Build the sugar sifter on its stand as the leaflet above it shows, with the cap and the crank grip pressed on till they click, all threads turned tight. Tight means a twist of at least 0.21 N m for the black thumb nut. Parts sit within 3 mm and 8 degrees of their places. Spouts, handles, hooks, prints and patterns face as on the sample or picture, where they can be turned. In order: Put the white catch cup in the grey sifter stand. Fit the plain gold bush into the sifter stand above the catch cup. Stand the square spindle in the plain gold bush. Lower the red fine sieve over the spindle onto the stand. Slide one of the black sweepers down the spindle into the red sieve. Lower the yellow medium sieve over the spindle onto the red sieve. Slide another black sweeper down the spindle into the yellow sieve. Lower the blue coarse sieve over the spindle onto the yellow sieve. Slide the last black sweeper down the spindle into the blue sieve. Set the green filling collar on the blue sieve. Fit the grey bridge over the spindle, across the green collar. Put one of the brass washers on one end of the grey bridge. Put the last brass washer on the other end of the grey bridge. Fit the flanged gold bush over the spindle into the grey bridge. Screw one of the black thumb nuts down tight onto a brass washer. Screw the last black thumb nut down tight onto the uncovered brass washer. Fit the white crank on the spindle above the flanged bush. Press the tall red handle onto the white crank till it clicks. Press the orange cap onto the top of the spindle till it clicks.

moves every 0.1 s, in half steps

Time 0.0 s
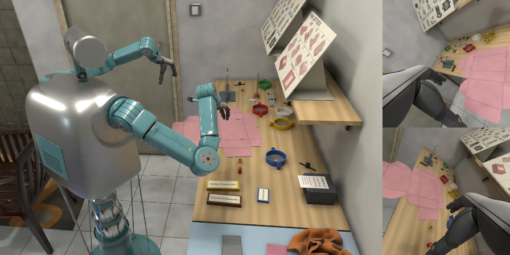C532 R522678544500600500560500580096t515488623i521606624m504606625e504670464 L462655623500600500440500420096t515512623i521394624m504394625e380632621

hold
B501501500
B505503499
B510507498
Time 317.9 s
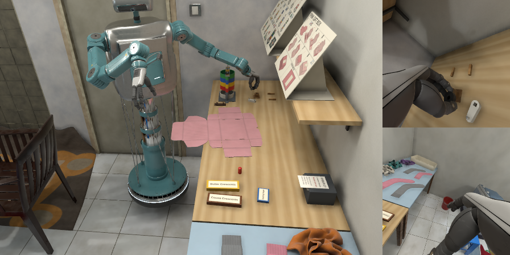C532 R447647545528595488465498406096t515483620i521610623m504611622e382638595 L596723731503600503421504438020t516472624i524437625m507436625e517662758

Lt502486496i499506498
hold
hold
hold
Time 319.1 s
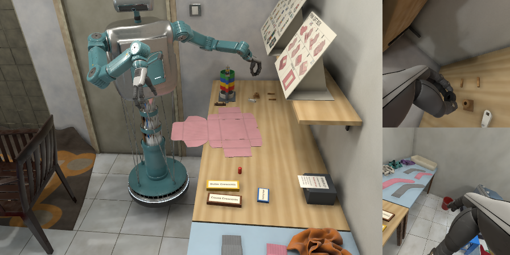C532 R447647545528595488465498406096t515483620i521610623m504611622e382638595 L597695731504600502418504443020t517471624i525437625m507436625e519654764

L502384502500508502500
L494394510502508500500
L481412519502506500500
L458442540500506500500
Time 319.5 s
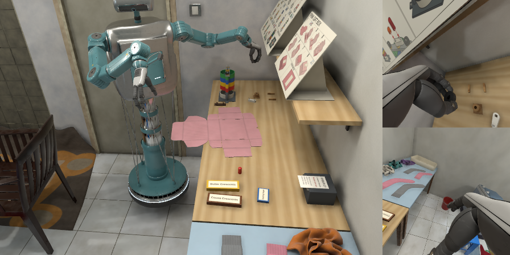C532 R447647545528595488465498406096t515483620i521610623m504611622e382638595 L594674734503600502415504448020t517471624i525437625m507436625e520650766

L437468559e438510541
L423488573500504500500e414514548
L416498576500506502500
L413510574500506502500
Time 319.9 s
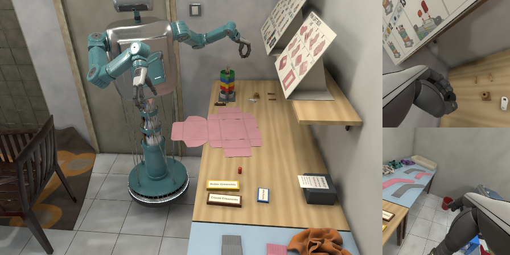C532 R447646545528595488465498406096t515483620i521610623m504611622e382638595 L578672749503600501413504452020t517471624i525437625m507436625e503653775

L413520572500508500500
L415534566500510500500e374542502
L417548558500510502500t500487496e372542488
L432558545500510502500e387532481
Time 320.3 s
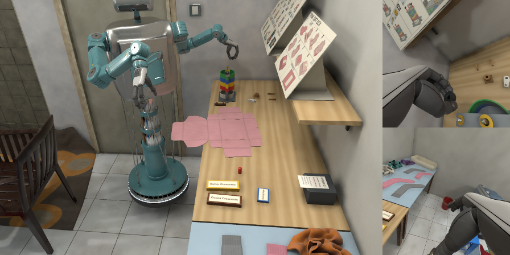C532 R447646545528595488465498406096t515483620i521610623m504611622e382638595 L560680762503600501409504458020t516471624i525437625m507436625e477661776

L448556534500508500500e407518482
L471546521
L488534509502502502500
L498518502
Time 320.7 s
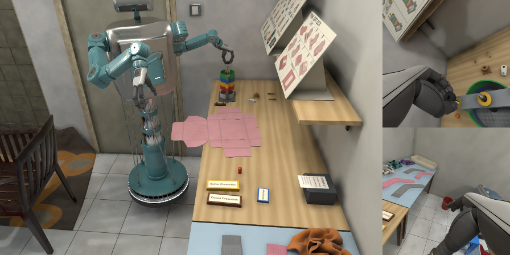C532 R447647545528595488465498406096t515483620i521610623m504611622e382638595 L554688765503600502408504461020t516471624i525437625m507436625e463664773

hold
hold
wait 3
L502500502
hold
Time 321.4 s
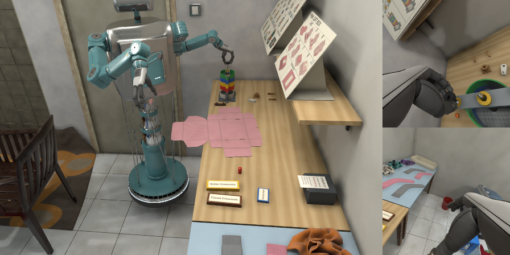C532 R447647545528595488465498406096t515483620i521610623m504611622e382638595 L554689765503600502408503461020t516471624i525437625m507436625e463664773

hold
hold
L498502498498500498500
L498504498
L498508498
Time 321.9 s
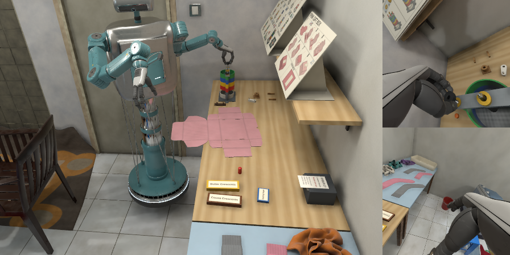C532 R447647545528595488465498406096t515483620i521610623m504611622e382638595 L554689765504600501408504461020t516471624i525437625m507436625e462664772

L500510498
L500510500
L500510500
L500512500
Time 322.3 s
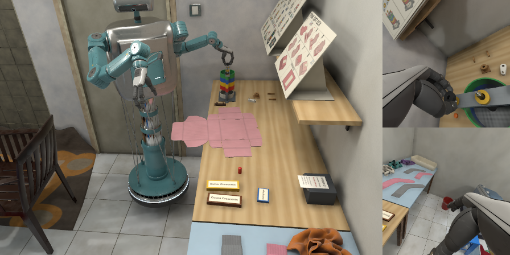C532 R447647545528595488465498406096t515483620i521610623m504611622e382638595 L554691765504600501408504461020t516471624i525437625m507436625e462665772

L500512500
hold
hold
hold
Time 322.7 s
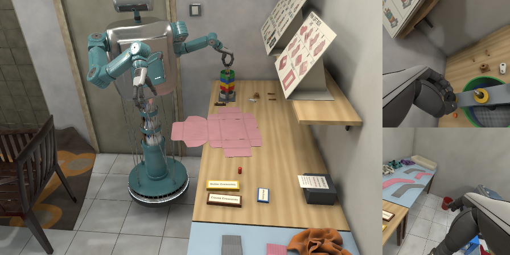C532 R447647545528595488465498406096t515483620i521610623m504611622e382638595 L554693765504600501408504461020t516471624i525437625m507436625e461666771

Lt501494499i499503500m500503499
L498500502500498500500t500501500i500501500m500501500
L491500514i500499500m500499500
L483500525t500501500i500499500m500499500
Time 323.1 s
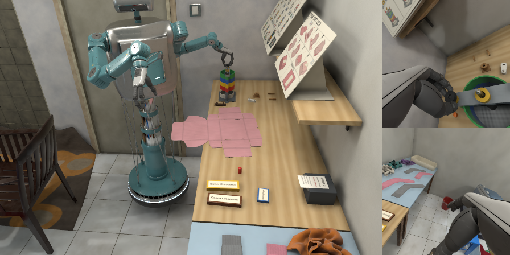C532 R447647545528595488465498406096t515483620i521610623m504611622e382638595 L554693766504600501408504460024t516473624i526433626m507435626e461665771

L471502527t500502500i500499500m500498500
L470502509t500503500i499500499m500497500e468482503
L494500462t500504500i498500498m500495500e504496504
L523500427t499503500
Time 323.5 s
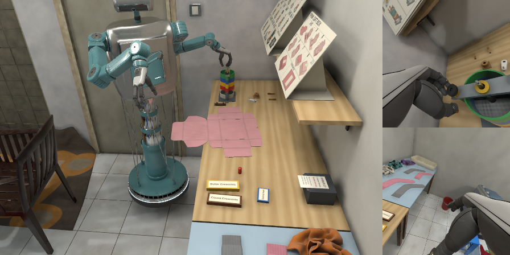C532 R447646546528595488465498406096t515483620i521610623m504611622e383638595 L551693765504600502409504459036t516476624i525422626m506428626e457663771

L546500448i498507497
L550498498i499505498m500505498
L522498549i500501500
L487500565
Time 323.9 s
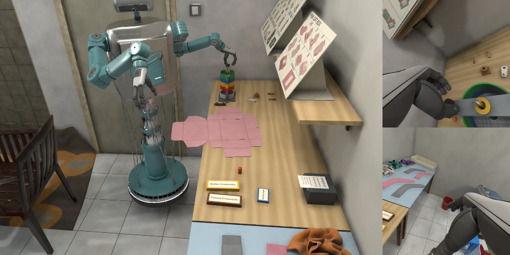C532 R447647545528595488465498406096t515483620i521610623m504611622e382638595 L558693766503600500408503460037t521481625i524430624m506429625e466665773

L454502544i500499501
L444502509t493493500
L476502455t498497500
L519500425
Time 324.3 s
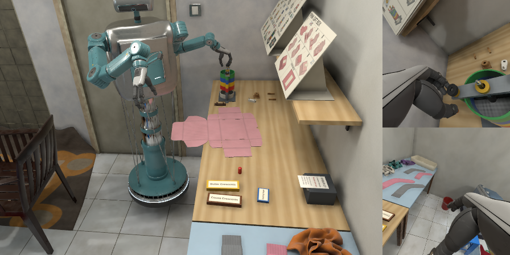C532 R447646546528595488465498406096t515483620i521610623m504611622e383638595 L551693765504600502409504459037t514477625i523422626m506428625e456664771

L548500448t501500500i501507500
L550498498
L522498547m501503500
L485500563i500500499
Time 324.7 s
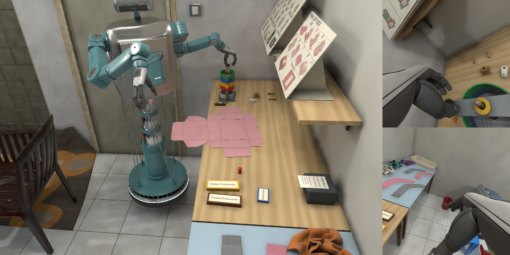C532 R447647545528595488465498406096t515483620i521610623m504611622e382638595 L558693766503600500408503460037t521481625i524430626m506429625e466665772

L452502546
L444502509t493494499i500499500e436480497
L476502455e484506489
L520500423t499499500e543532486
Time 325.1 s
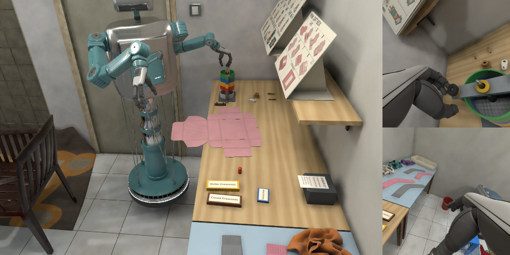C532 R447646546528595488465498406096t515483620i521610623m504611622e383638595 L551693765504600502409504459037t514477624i524422626m507428626e456663771

L548502446t501500500i500507499
L550500496t501500500
L522498549m500503499
L487498565
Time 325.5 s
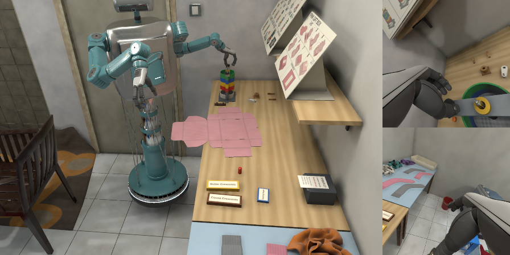C532 R447647545528595488465498406096t515483620i521610623m504611622e382638595 L558693766503600500408503460037t521481625i524430625m507429625e466665772

L454500544i500499500
L444502509t493493499e436484495
L476504455e485510487
L520502423t500499500m500499500e543532484
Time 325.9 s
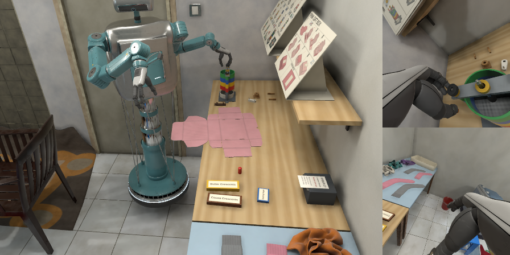C532 R447646546528595488465498406096t515483620i521610623m504611622e383638595 L551693765504600502409504459037t514477624i524422626m506428625e456664771

L548500446i500507499e566526495
L550498498i500506500m501505499
L522498549i500502500
L487500563m500501500
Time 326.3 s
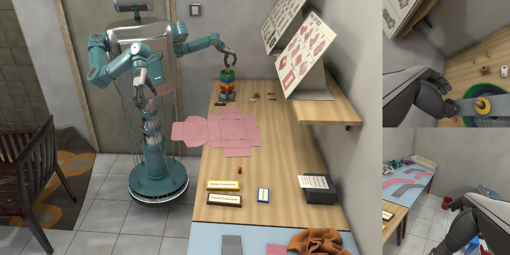C532 R447647545528595488465498406096t515483620i521610623m504611622e382638595 L558693766503600500408503460037t521481625i524430625m507429625e466666772

L454502544i500499500
L444502509t493493499e436484495
L476502455e483510487
L517500425t500499500e541532484
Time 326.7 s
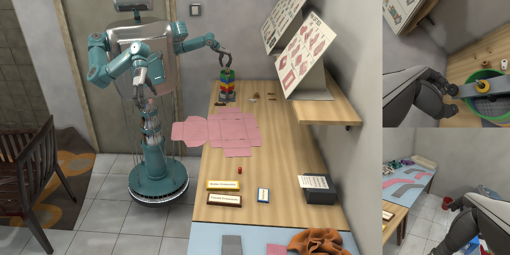C532 R447646546528595488465498406096t515483620i521610623m504611622e383638595 L551693765504600502409504459037t514477624i524422626m506428626e456664771

L548500446i500506499
L550500496i500506499
L522498547i500502500m500503499
L485498565m500501500
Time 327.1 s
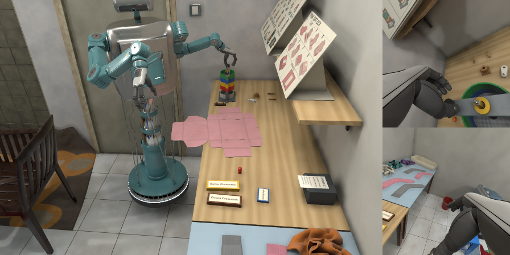C532 R447647545528595488465498406096t515483620i521610623m504611622e382638595 L558693766503600500408503460037t521481625i524430625m507429625e466666771

L454502546i500499500
L446502510t493494499
L476502453
L518500423t500499500
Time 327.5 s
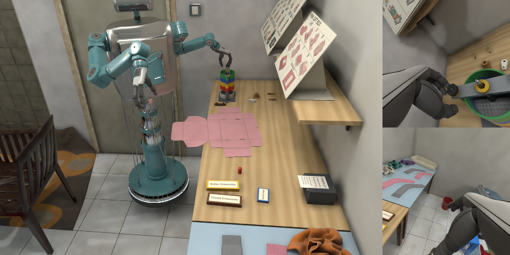C532 R447646546528595488465498406096t515483620i521610623m504611622e383638595 L551693765504600502409504459038t514477624i524422626m506428626e457666769

L548500448t501500500i500507500
L550500498i500506500
L522498547i500502500m500503499
L487500563
